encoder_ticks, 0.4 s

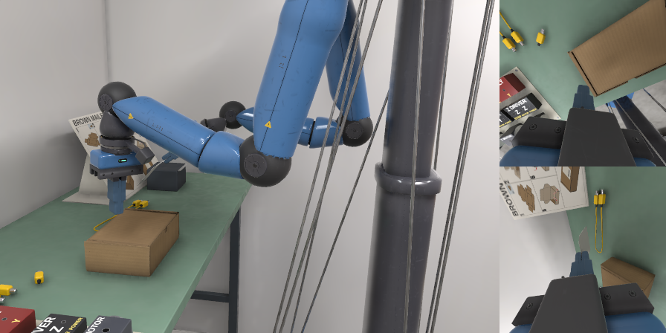R joints 1 -21 121 3 -45 86, 485 -213 185, 82 3 -57, -57 -2 -82, 0. L joints -12 8 104 0 -108 -27, 481 131 156, 7 -2 -100, -63 -77 -3, 0. Torso joints 824. Base. Camera 73 984 478, 14 -96 -24, -99 -15 3
2058,1806,3425,2083,1537,3028,0,1913,2139,3233,2050,817,1736,0,824,0,0,2048

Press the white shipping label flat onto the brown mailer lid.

1773,1828,3408,1773,1478,3412,1,1890,2185,3168,2051,819,1662,0,824,0,0,2048
